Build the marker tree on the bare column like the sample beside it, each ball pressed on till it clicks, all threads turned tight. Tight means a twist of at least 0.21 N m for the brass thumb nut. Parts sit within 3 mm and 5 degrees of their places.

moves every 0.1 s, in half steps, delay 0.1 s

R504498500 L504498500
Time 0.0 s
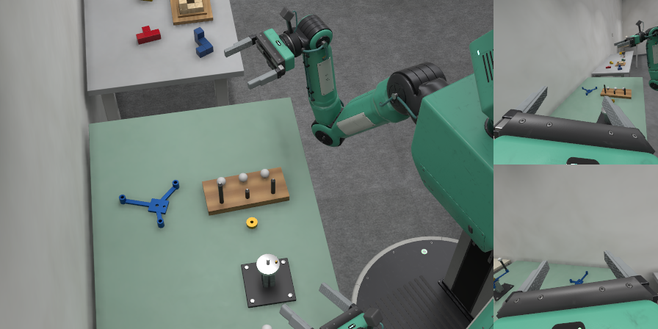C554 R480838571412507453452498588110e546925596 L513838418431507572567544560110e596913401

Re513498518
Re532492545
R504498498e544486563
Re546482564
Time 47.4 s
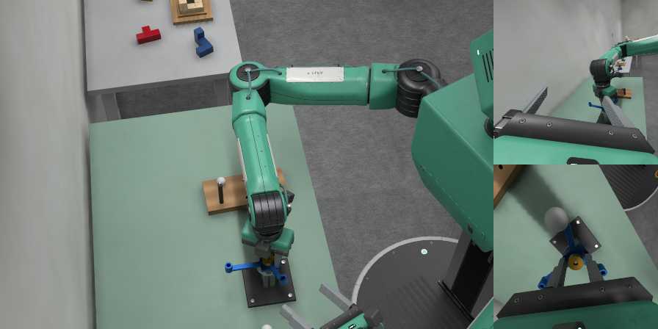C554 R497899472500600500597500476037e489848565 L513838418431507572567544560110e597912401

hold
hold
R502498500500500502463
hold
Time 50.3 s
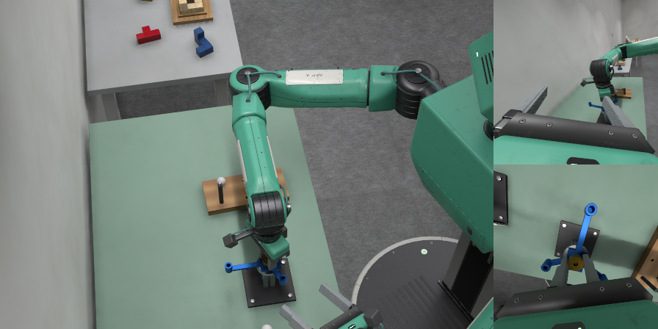C554 R497899472500600499452501588028e489851565 L513839418431507572567543560110e596913400

R504498504500608500500
R506498502500608500500
R506498502500608500500e500504496
R506498502500608500500
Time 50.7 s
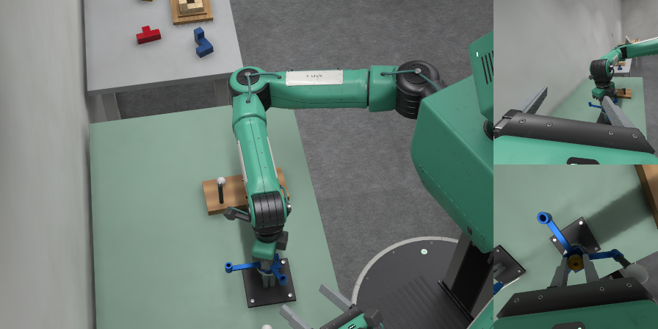C554 R497899472500600499542501591028e489852565 L513839418431507572567543560110e596913400

R504498502500608500500
R504498502500604500500
R504498500500570500500e500502496
R504498500500528500500
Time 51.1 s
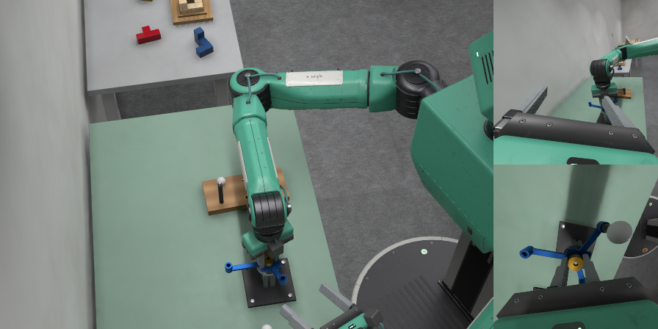C554 R497899472500600500589500546028e489853565 L513838418431507572567543560110e596913400

hold
hold
R504498500500500500510
R504498500500500500509
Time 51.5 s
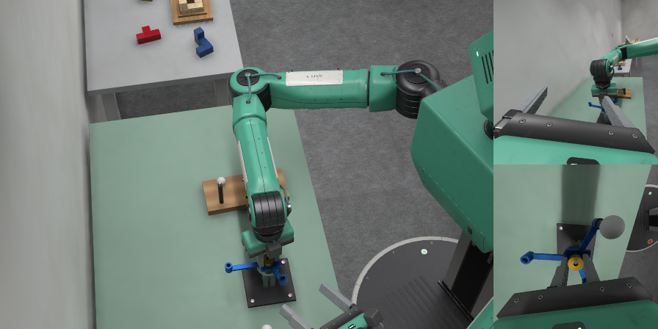C554 R497899472500600500592500540028e489852565 L513838418431507572567543560110e596913400

hold
hold
R502498502500482500500
R502498502500440500500
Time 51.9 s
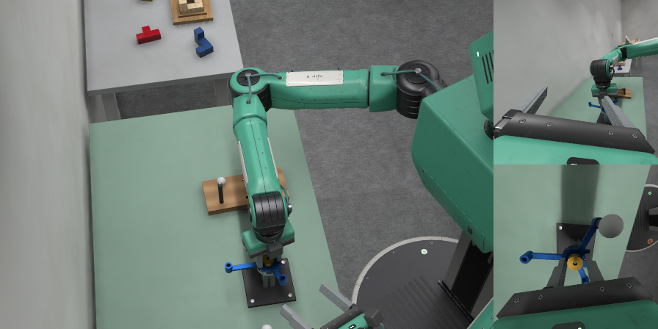C554 R497899472500600500590500545037e489852565 L513838418431507572567543560110e596913400

R502498500500406500500
R502498500500394500500
R502498500500392500500
R502498502500390500500e500494498
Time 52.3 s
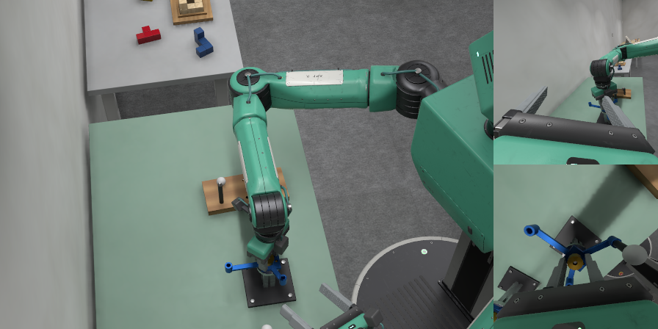C554 R497899472500600500534500594037e489852565 L513838418431507572567543560110e596913400

R502498502500390500500
R502498500500392500500
R502500500500392500500
R500498500500392500500
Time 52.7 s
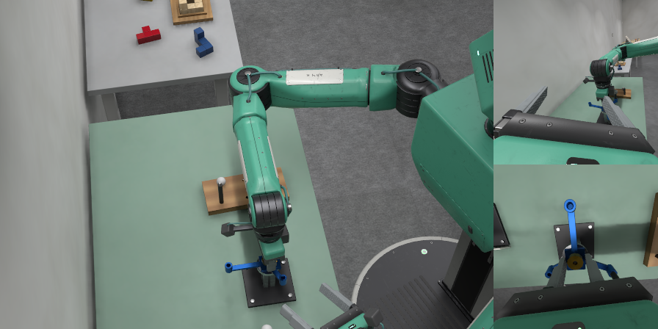C554 R497899472500600500454500589037e489851565 L513838418431507572567543560110e596913401

R502498502498392500500
R502498500498392500500
R502498500500392500500e498490500
R502498500500392500500
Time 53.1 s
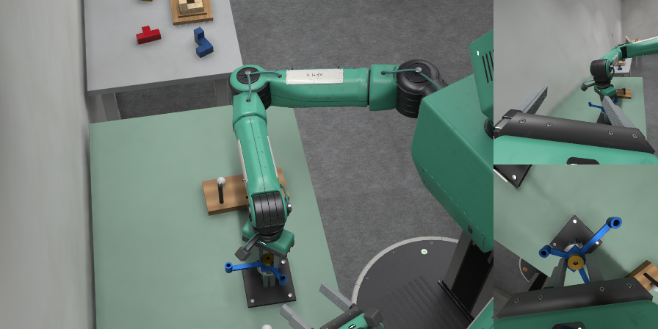C554 R497899472500600499404500527037e489850565 L513838418431507572567543560110e596913400

R502498500500392500500
R502496500500392500500
R502498502500392500500
R502498502500392500500
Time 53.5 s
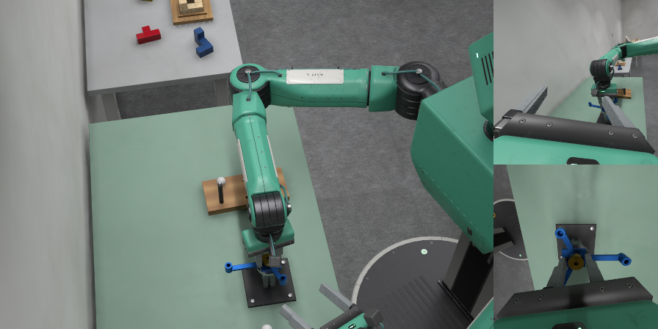C554 R497899472500600500415500448037e489849565 L513838418431507572567543560110e596913400

R502498502500392500500
R502498500500392500500
R502498500500392500500e500496496
R502498500500390500500
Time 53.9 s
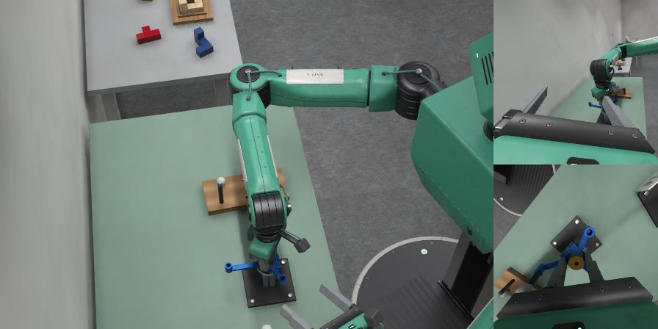C554 R497899472500600500470500405037e489849565 L513838418431507572567543560110e596913400

R502498500500390500500
R502500500500392500500
R502498500500392500500
R502498502500390500500e500496498
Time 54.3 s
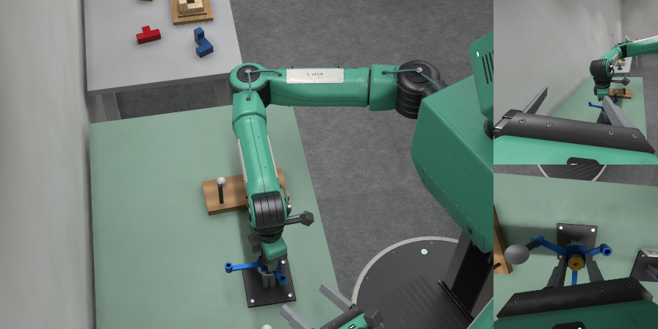C554 R497899472500600500558500419037e489849565 L513839418431507572567543560110e596913400

R502498502500390500500
R502498500498392500500
R502500500500410500500
R500498500500452502500
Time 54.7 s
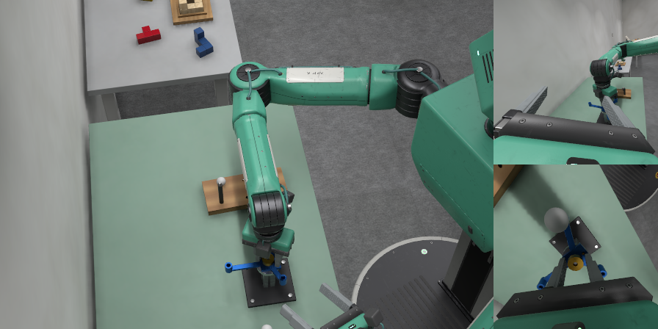C554 R497899472500600499597500476037e489848565 L513838418431507572567543560110e596913401

R502498500500486502500
R502498502500498500500
hold
hold
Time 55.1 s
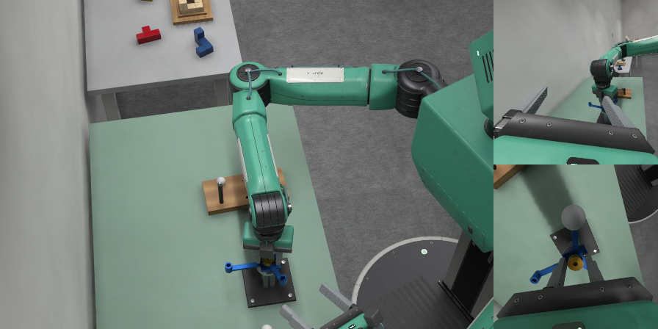C554 R497899472500600500599500489037e489848565 L513838418431507572567543560110e596913401

R502498500500500500463
hold
hold
hold
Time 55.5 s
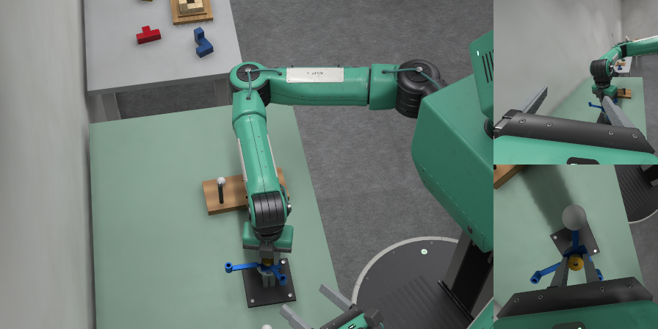C554 R497899472500600500599500489028e489848565 L513838418431507572567543560110e596913401

R502498500500518500500
R502498500500560500500
R502498500500594500500e500500496
R502498500500606500500
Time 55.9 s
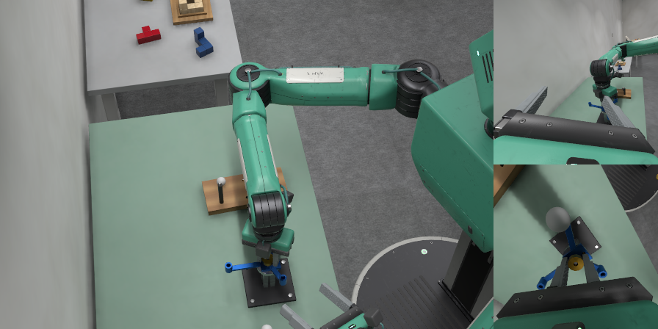C554 R497899472500600500592500460028e489848565 L513838418431507572567543560110e596913401

R502498500500608500500
R502498500500608500500
R502498502500608500500e500500496
R502498502500610500500
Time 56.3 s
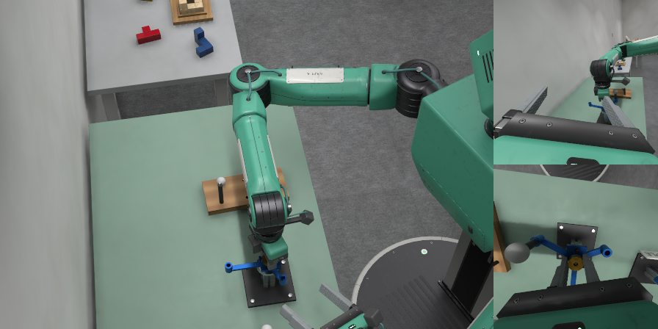C554 R497899472500600500524500403028e489849565 L513839418431507572567543560110e596913401

R500498502500610500500
R500498502500608500500
R500498502500608500500e500502496
R502498502500608500500
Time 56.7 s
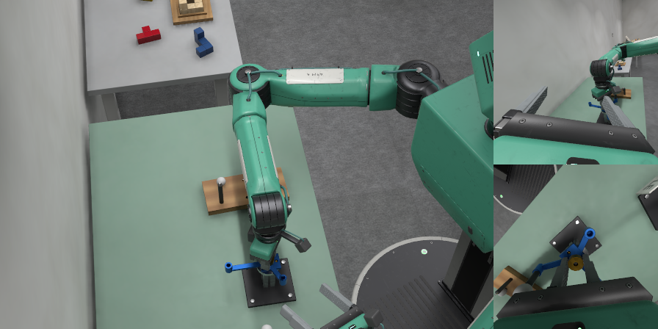C554 R497899472500600500454500411028e489849565 L513838417431507572567543560110e596913400

R502498504500610500500
R502498504500608500500
R502498504500608500500e500500498
R502498504500610500500
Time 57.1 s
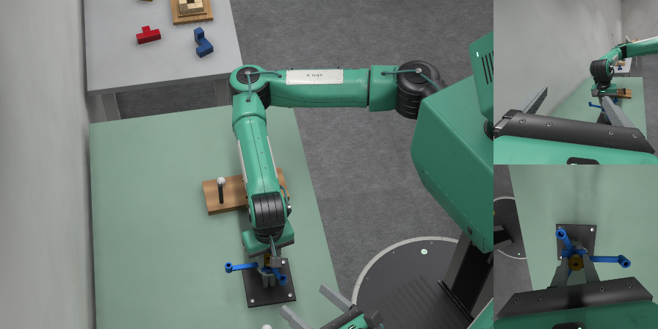C554 R497899471500600499404500473028e489850565 L513839417431507572567543560110e596913400

R502498504500610500500
R502498504500608500500
R504498504500608500500
R504498504500608500500e500500498
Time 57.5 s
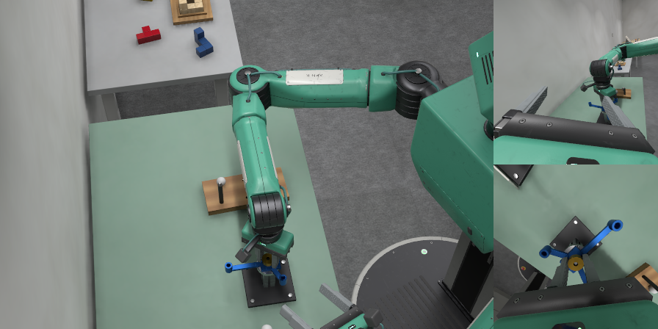C554 R497899472500600499421500561028e489851565 L513838417431507572567543560110e596913400

R504498504500608500500
R504498504500608500500
R504498504500608500500
R504498504500608500500
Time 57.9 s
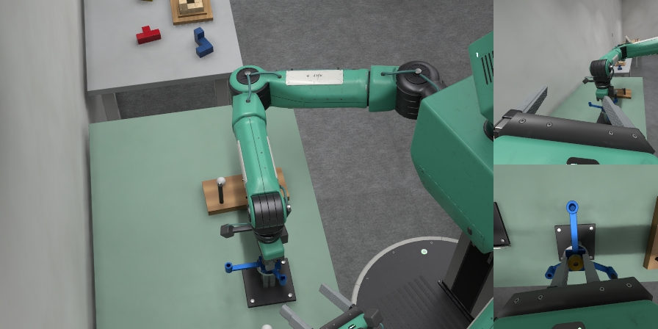C554 R497899472500600499481501598028e489851565 L513839418431507572567543560110e596913400

R506498502500608500500
R506498502500610500500e500500496
R506498502500608500500
R504498502500608500500
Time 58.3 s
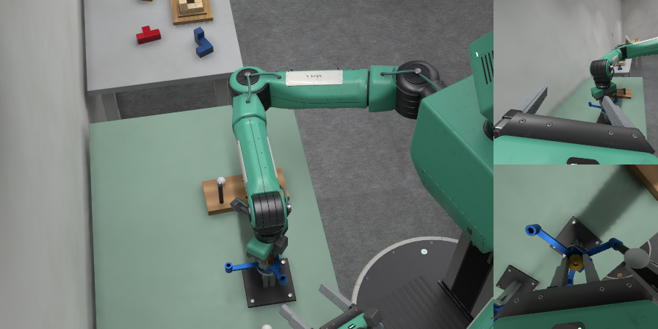C554 R497899472500600499567501574028e489852565 L513838418431507572567543560110e596913400

R504498502500592500500
R504498500500550500500
hold
hold
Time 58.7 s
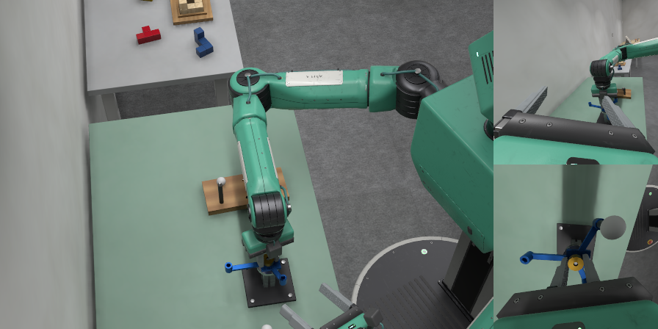C554 R497899472500600500592500540028e489853565 L513838418431507572567543560110e596913400

hold
R504498500500500500510
R504498500500500500509
hold
hold
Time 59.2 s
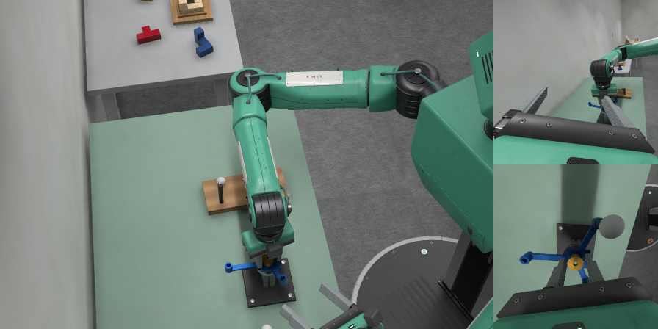C554 R497899472500600500592500540037e489853565 L513838418431507572567543560110e596913400

R502498502500482500500
R502498502500440500500
R502498500500406500500
R502498500500394500500
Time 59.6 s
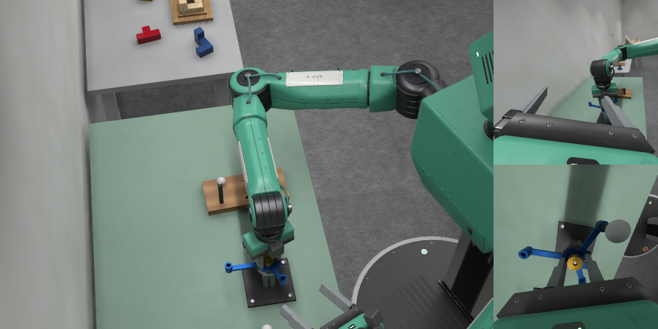C554 R497899472500600500576500565037e489853565 L513838418431507572567543560110e596913400

R502498500500392500500e500494496
R500498502500392500500
R502498502500390500500
R502500502500390500500
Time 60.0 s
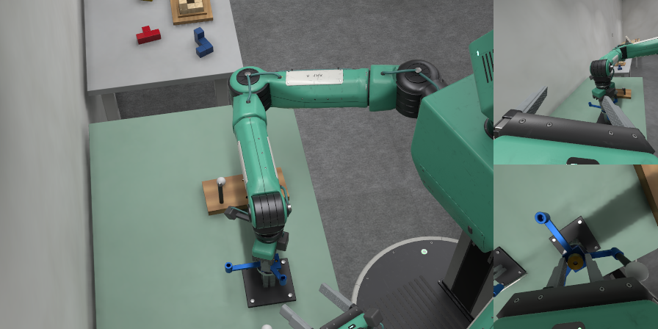C554 R497899472500600500515500599037e489852565 L513838418431507572567543560110e596912401

R502498500500392500500
R502498500500392500500
R502498500498392500500
R502498500498392500500e500492498
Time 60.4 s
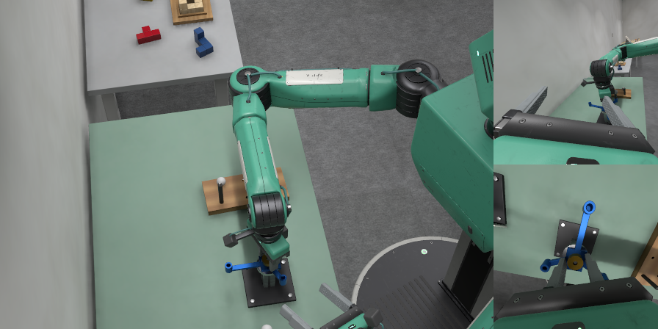C554 R497899472500600500429500571037e489851565 L513838418431507572567543560110e596913401

R502498500500392500500
R502496500500390500500
R502498502500392500500
R502498502500392500500
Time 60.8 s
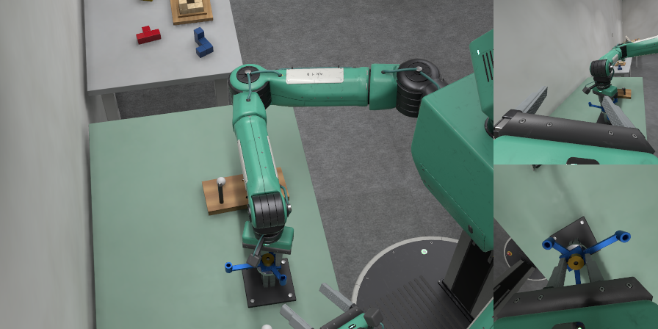C554 R497899472500600500400500496037e489850565 L513838418431507572567543560110e597912401

R502498502500392500500
R502498500500392500500
R502500500500392500500
R502500500500392500500
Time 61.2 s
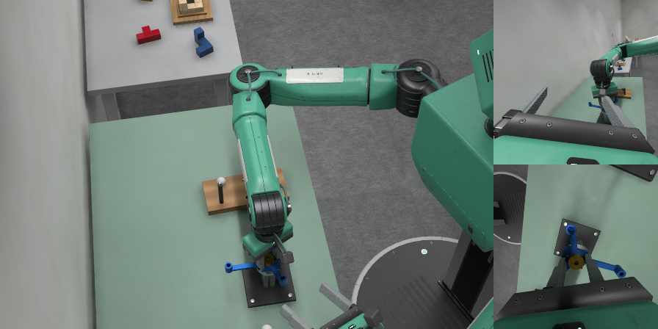C554 R497899472500600500435500424037e489849565 L513838418431507572567543560110e597912401

R502498500500392500500
R502498500500392500500
R502498502500392500500
R502498502500390500500
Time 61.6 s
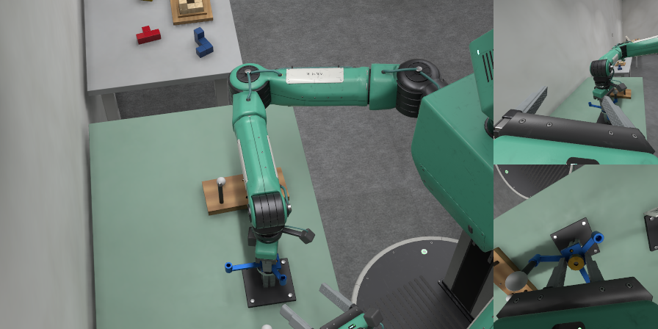C554 R497899472500600500511500401037e489849565 L513838418431507572567543560110e597912401

R502498500500392500500e498492498
R502498500500392500500
R500496500500392500500
R502494500500392500500
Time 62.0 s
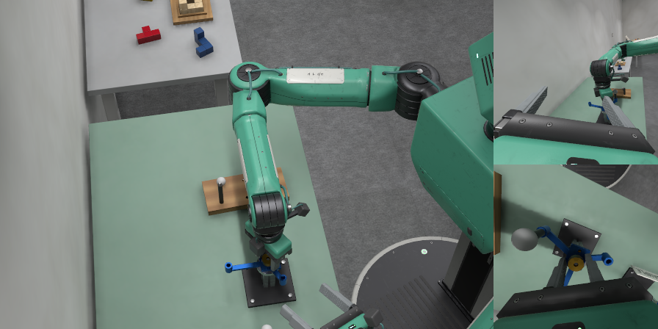C554 R497900472500600500574500432037e489848565 L513839418431507572567543560110e595914400

R504498502500408500500
R502500500500450500500
hold
hold
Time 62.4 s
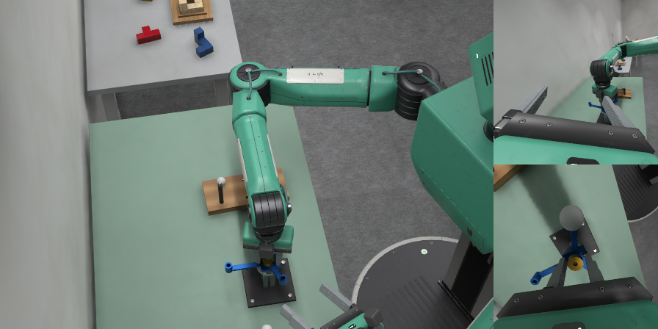C554 R497899472500600500599500489037e489848565 L513838418431507572567543560110e595913400

R502498502500500502463
hold
hold
hold
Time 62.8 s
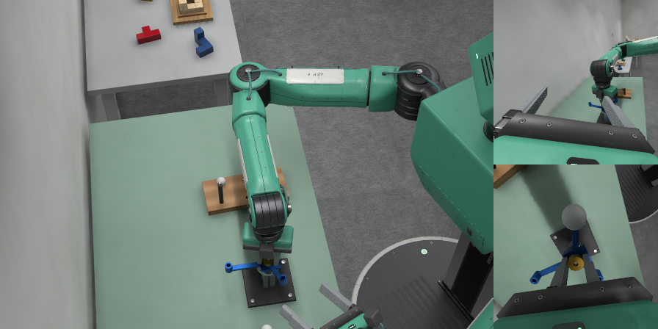C554 R497899472500600500599500489028e489848565 L513838418431507572567543560110e595913400

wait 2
R502498502500544500500
R502498502500588500500
R502498502500604500500
R502498502500606500500
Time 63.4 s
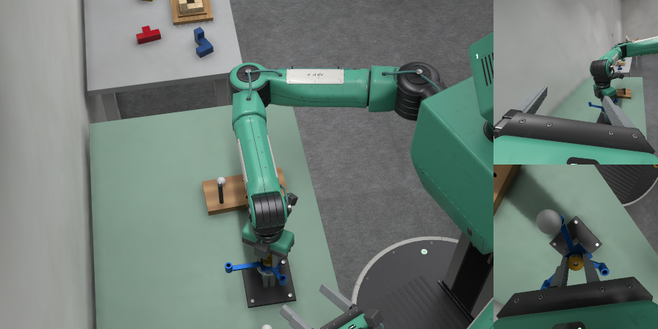C554 R497899472500600500581500441028e489849565 L513838417431507572567543560110e595913400

R502498502500604500500
R502498502500604500500e500500496
R502498502500606500500
R502498502500606500500
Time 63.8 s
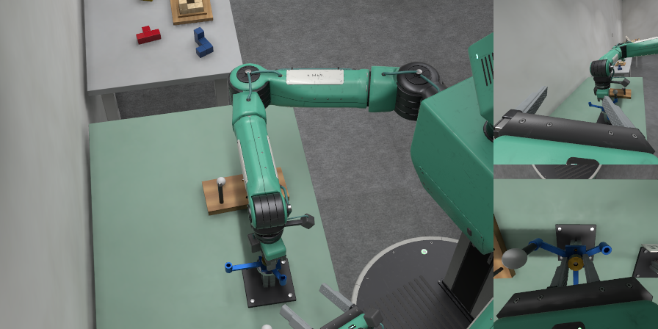C554 R497899472500600500515500401028e489849565 L513839417431507572567543560110e595913400

R502498502500604500500
R502498502500604500500
R502498502500606500500e500500498
R502498504500606500500
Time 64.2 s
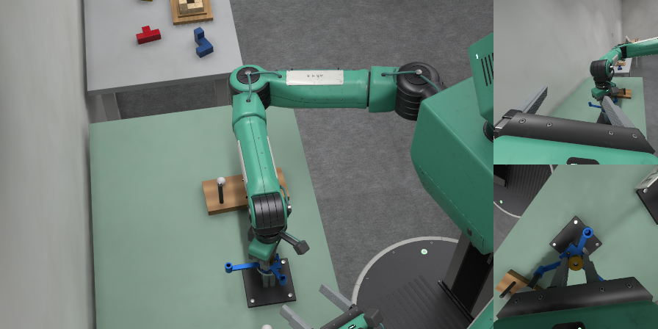C554 R497899472500600500448500414028e489850565 L513838417431507572567543560110e595913400

R502498504500604500500
R502498504500604500500
R502498504500606500500e500500498
R502498504500604502500
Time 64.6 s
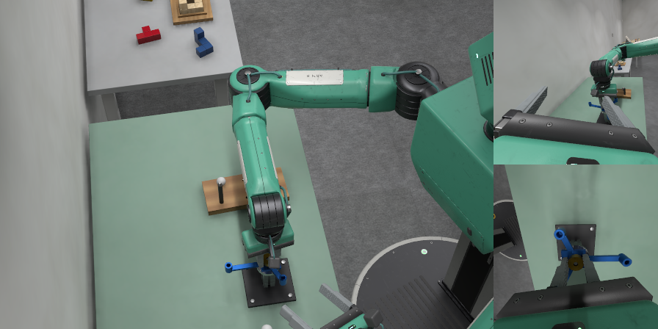C554 R497899472500600499403500477028e489851565 L513839417431507572567543560110e596913400

R502498504500604502500
R502498504500604500500
R504498504500604500500
R504498504500606500500
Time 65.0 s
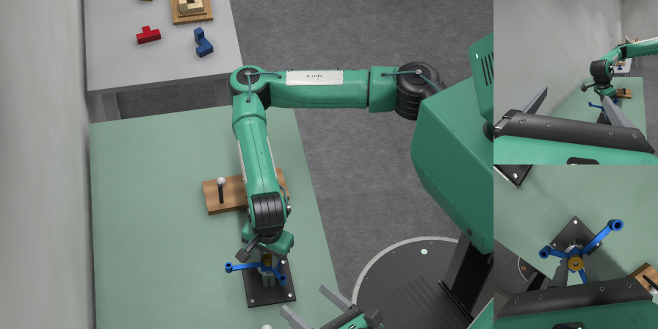C554 R497899472500600499415500553028e489851565 L513839417431507572567543560110e596913400

R504498504500606500500e500498496
R504498504500600500500
R504498504500580500500
R504498504500556500500
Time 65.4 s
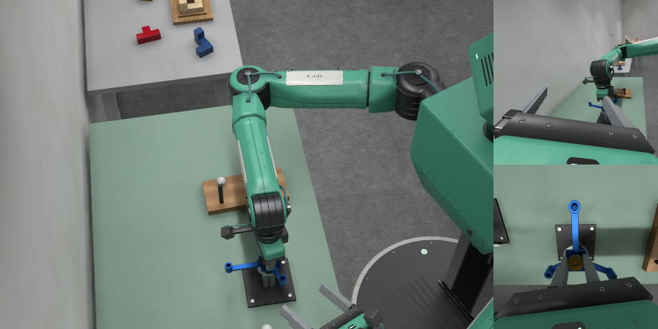C554 R497899472500600499480501598028e489851565 L513839417431507572567543560110e595913400

R504498502500542500500
R504498502500534500500
R504498502500520500500
hold
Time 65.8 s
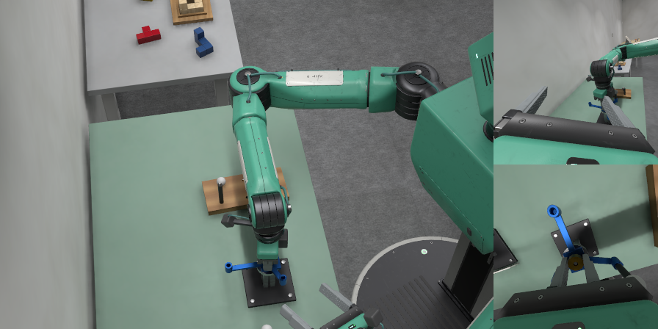C554 R497899472499600499503501600028e489852565 L513838418431507572567543560110e595913400

hold
R504498502500502500514
hold
R502498502
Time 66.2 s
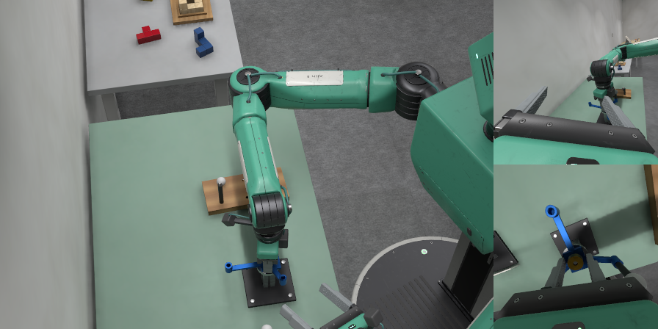C554 R497899472499600499504501600042e489852565 L513838418431507572567543560110e595913400

hold
hold
hold
R502478500
R500460502
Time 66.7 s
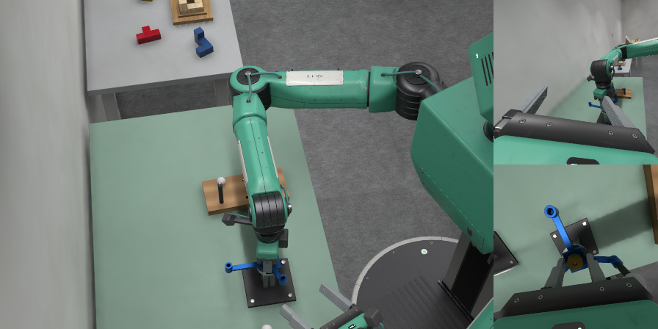C554 R497899472500600499505501600042e489852566 L513838418431507572567543560110e595913400

R496452512
R489454530500498502500
R478460555496492506500
R469470577494486512500
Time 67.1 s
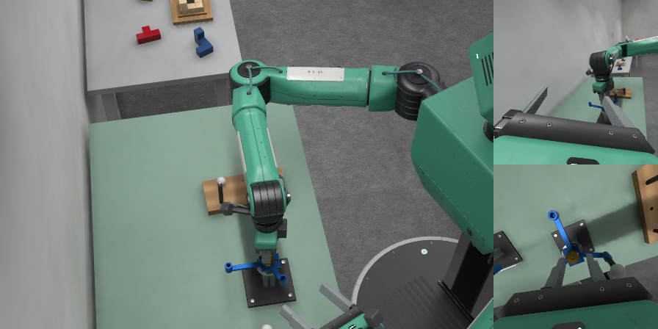C554 R496890475499600499504501600042e489848568 L513838417431507572567543560110e595913400

R463480591493482516500
R461486593493480520500
R459492593493478522500e540494609
R459494593495478520500
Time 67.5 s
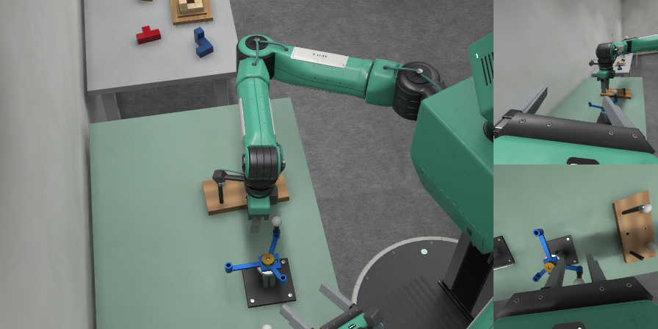C554 R486886496485599492488507599042e497845596 L513838418431507572567543560110e595913400

R461496593495478520500
R461498591495478522500
R461502591497478522500
R461506591497480522500
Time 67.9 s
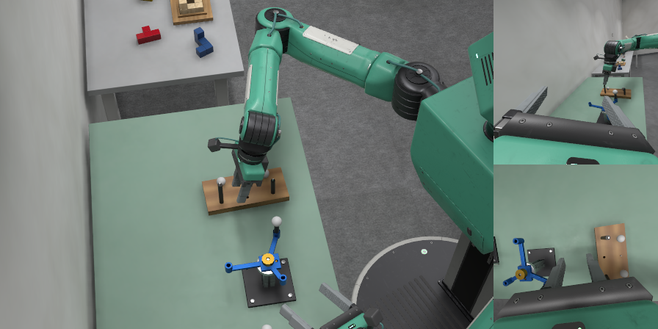C554 R478885514473595485473508596042e507846614 L513838418431507572567543560110e595913400

R461512591497480524500
R465518587499480524500
R471530575499484520500
R476542561499488516500
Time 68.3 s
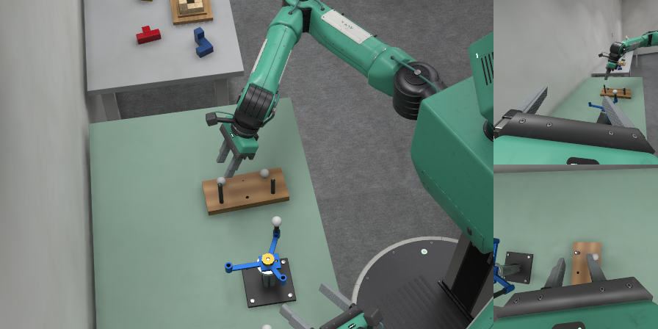C554 R469888535460589478457503590042e525846634 L513838418431507572567543560110e595913400

R485544537500494510500
R496538514500498504500
R502520502
hold
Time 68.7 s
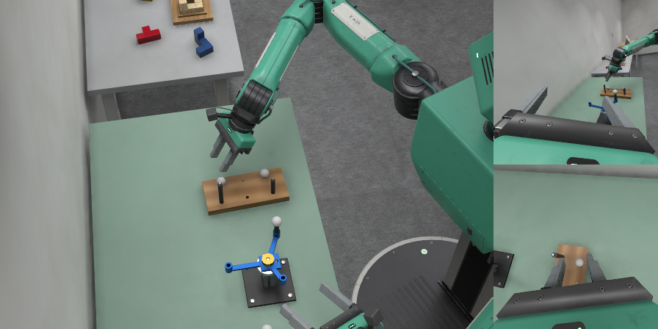C554 R465899544454585475452500588042e534846640 L513838418431507572567543560110e595913400

R502498498
hold
hold
hold
hold
